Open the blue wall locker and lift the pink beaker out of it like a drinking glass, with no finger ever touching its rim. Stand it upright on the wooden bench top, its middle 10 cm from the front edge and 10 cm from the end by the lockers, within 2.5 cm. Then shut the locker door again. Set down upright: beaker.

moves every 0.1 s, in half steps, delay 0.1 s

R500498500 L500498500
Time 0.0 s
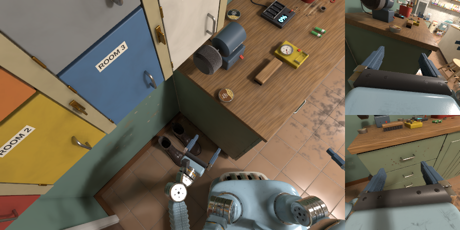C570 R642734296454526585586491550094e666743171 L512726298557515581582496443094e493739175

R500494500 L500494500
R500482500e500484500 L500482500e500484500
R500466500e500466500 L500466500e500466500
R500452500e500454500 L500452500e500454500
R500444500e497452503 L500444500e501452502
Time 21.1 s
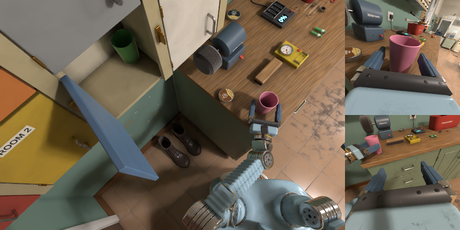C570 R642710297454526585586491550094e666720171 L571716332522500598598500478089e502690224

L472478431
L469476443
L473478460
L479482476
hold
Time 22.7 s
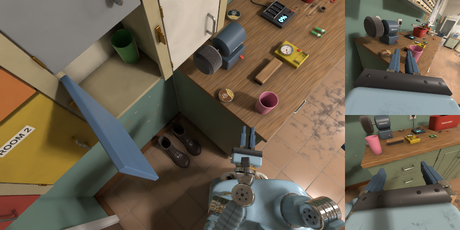C570 R642710296453526585586491550094e666720171 L542694301517506598598500483005e485715181

L409434429489494503500
L409434429489494503500
L409434429489494501500
L409434429489492501500
L407434429489492501500
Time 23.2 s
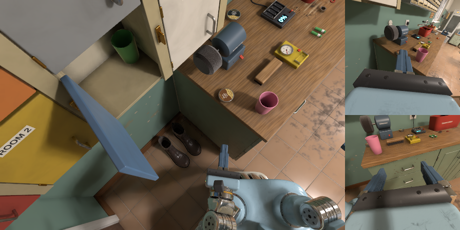C570 R642710296454526585586491550094e666720171 L517677281514515598599500486000e472725182

L405438428491494502500
L403442426491496502500
L403446426491496502500
L402448423491496502500
L400454423494496500500
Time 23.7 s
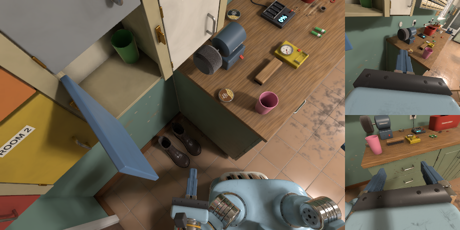C570 R642710296454526585586491550094e666719171 L492661261511522597599500489000e472723184

L404460438494496500500
L407466460
L418478498496498501500
L427488535
L452494558496496501500
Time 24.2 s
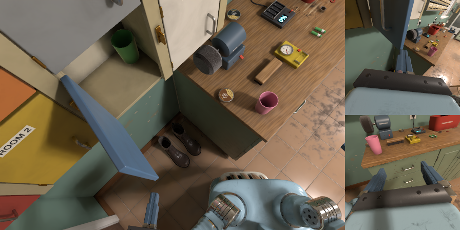C570 R642710296454526585586491550094e666720171 L467653250511525596599500489000e473716192

L485498558
L518498552498492501500
L539498547498486500500
L554496553496480499500
L562496565494474500500
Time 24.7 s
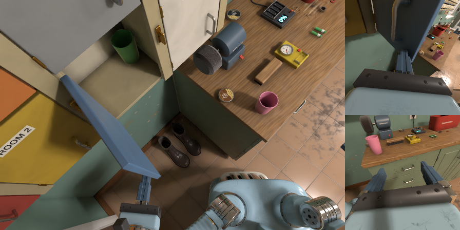C570 R642710296454526585586491550094e666719171 L468653264503527596600500497000e474714194

L561498578494470500500
L554498586494470500500
L543498591494470499500
L531498595494472499500
L520498598494470499500
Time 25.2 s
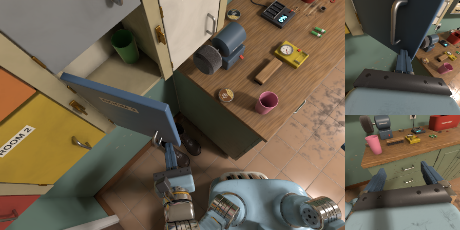C570 R642710296454526585586491550094e666719171 L483653289475533591596500526000e485703199

L509498601494470499500
L496496602495470497500
L483496599495470497500
L474498592496470499500
L466498582496472499500
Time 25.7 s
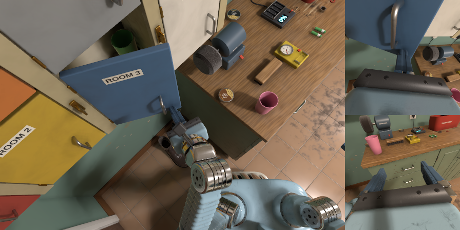C570 R642710296454526585586491550094e666719171 L482652313454539580587500550000e497692221

L465498565497478497500
L469496548499484498500
L475496533500486500500
L479496524500490500500
L486496515500492500500
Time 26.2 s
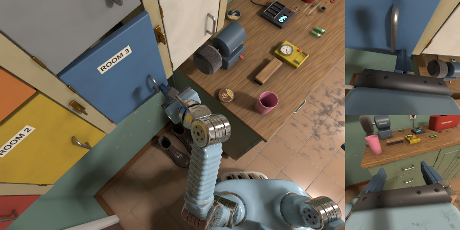C570 R642710297454526585586491550094e666719171 L474653327442542570577500564000e503690238

L492496508500494500500
L497498505
L495498503
L495498503
L495496503
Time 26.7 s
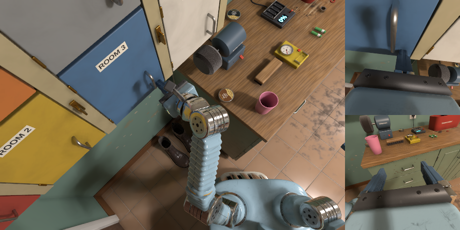C570 R642710297454526585586491550094e666719171 L472652330440542568575500567000e504690241

hold
hold
L496498501500500500540
L506500491500500500540
L519504474500498500540
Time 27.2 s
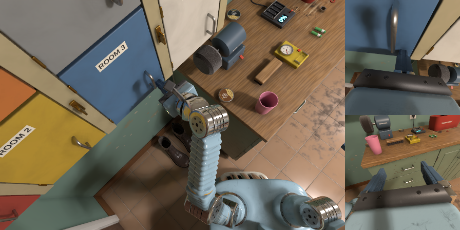C570 R642710297454526585586491550094e666719171 L473652330440543568575500566013e504690241

L538506456500500500540
L553508447500500500540
L556510444500500500540
L553508447500500500530
L540506457
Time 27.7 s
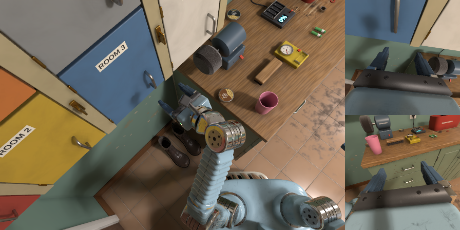C570 R642710297454526585586491550094e666719171 L484655318439542568574500567085e500690228

L528504470
L514502485
hold
L500498498
hold
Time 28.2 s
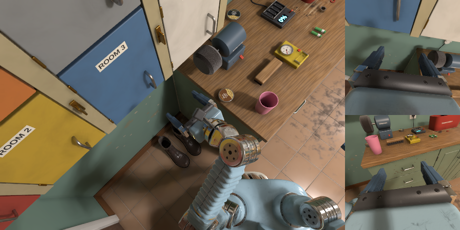C570 R642710297454526585586491550094e666719171 L489656313439542567574500567094e500690226

hold
hold
hold
hold
hold
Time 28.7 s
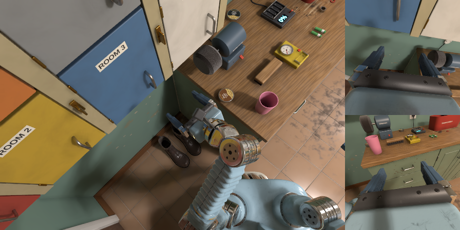C570 R642710296454526585586491550094e666719171 L489656312439542567574500567094e500690226

hold
hold
hold
hold
hold
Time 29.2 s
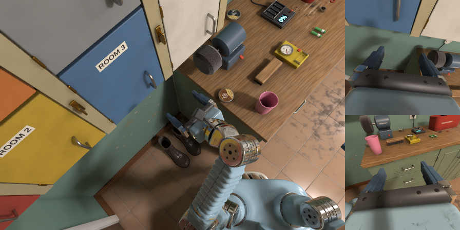C570 R642710296454526585586491550094e666719171 L489656312439542567574500567094e500690226

done
